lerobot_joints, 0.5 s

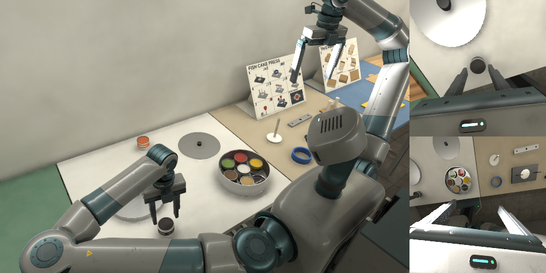R joints 163 46 -108 101 147 -115 81, 337 -276 474, 0 0 -100, -34 -94 0, 128. L joints 101 62 -85 140 105 -95 64, 394 279 87, 0 0 -100, -26 -96 0, 63. Torso joints 605. Camera -117 567 882, 60 -51 -61, -62 -79 5
{"right_j1.pos": 162.9, "right_j2.pos": 45.6, "right_j3.pos": -107.7, "right_j4.pos": 100.7, "right_j5.pos": 147.3, "right_j6.pos": -115.2, "right_j7.pos": 80.5, "right_grip.pos": 100, "left_j1.pos": 101.0, "left_j2.pos": 61.7, "left_j3.pos": -85.1, "left_j4.pos": 139.7, "left_j5.pos": 104.6, "left_j6.pos": -95.3, "left_j7.pos": 63.6, "left_grip.pos": 49, "t1.pos": 604.8}

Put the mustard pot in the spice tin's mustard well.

{"right_j1.pos": 162.9, "right_j2.pos": 45.5, "right_j3.pos": -107.7, "right_j4.pos": 100.7, "right_j5.pos": 147.3, "right_j6.pos": -115.2, "right_j7.pos": 80.6, "right_grip.pos": 100, "left_j1.pos": 100.0, "left_j2.pos": 61.7, "left_j3.pos": -85.7, "left_j4.pos": 140.2, "left_j5.pos": 103.2, "left_j6.pos": -94.9, "left_j7.pos": 64.0, "left_grip.pos": 49, "t1.pos": 604.8}
